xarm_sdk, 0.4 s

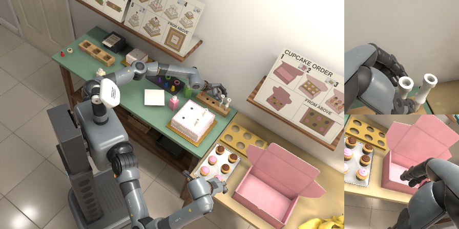R 330 -510 318, 0 0 -100, 100 0 0, 96, tips 17 -13 122, 29 106 123, 6 107 125, -18 107 121. L 824 4 121, 29 -68 -67, -92 -39 0, 33, tips 17 -22 124, 26 -72 125, 6 -72 125, -13 -40 67. Base. Camera -192 -824 1632, 36 46 -81, 86 -50 10
right.set_servo_cartesian([329.7, -509.5, 317.8, -180.0, 0.0, 90.0])
right.set_gripper_position(850)
right.move_thumb(16.8, -12.7, 121.9)
right.move_index(29.1, 106.0, 123.5)
right.move_middle(5.6, 107.0, 124.6)
right.move_ring(-18.0, 106.8, 121.1)
left.set_servo_cartesian([824.3, 3.8, 120.7, 179.8, -47.6, -66.8])
left.set_gripper_position(293)
left.move_thumb(17.2, -22.2, 123.7)
left.move_index(25.8, -71.9, 124.8)
left.move_middle(5.6, -71.8, 124.6)
left.move_ring(-13.1, -40.5, 66.7)
base.move(0.0, 0.0, 0.0)

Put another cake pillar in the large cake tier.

right.set_servo_cartesian([329.5, -509.4, 317.9, -180.0, 0.0, 90.0])
left.set_servo_cartesian([824.2, 4.2, 121.2, 180.0, -47.7, -66.9])
left.set_gripper_position(184)
left.move_thumb(17.3, -28.7, 123.7)
left.move_index(24.7, -64.4, 124.8)
left.move_middle(5.6, -65.2, 124.6)
left.move_ring(-13.3, -40.5, 66.8)
